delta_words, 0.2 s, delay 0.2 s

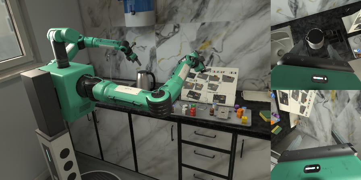R 394 370 1225, 70 20 68, -30 -79 54, 110. L -38 473 1706, 39 82 42, 59 13 -80, 90. Base. Camera 804, -4 39 92, 99 10 0

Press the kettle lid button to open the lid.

R right 8 down 94 near 46 tipnear 2 cw 13 tipleft 38 L up 1 near 1
